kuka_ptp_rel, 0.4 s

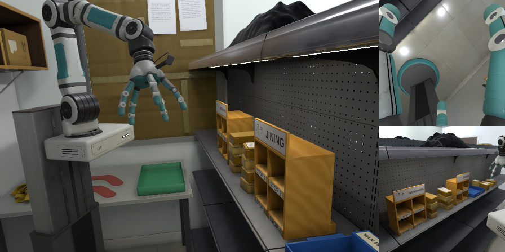R joints 14 -13 125 -21 49 157, 460 -172 377, 26 -35 -90, -93 -36 -13, 158, tips 0 -90 147, 85 -28 147, 53 73 147, -53 73 147, -85 -28 147. Torso joints 949. Base. Camera 786 -820 479, -31 93 -21, 95 31 -6

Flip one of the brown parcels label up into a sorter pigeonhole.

PTP_REL {A1 0.00, A2 -0.50, A3 -0.56, A4 0.32, A5 0.98, A6 -0.49}
SET_torso({t1 -33.2})
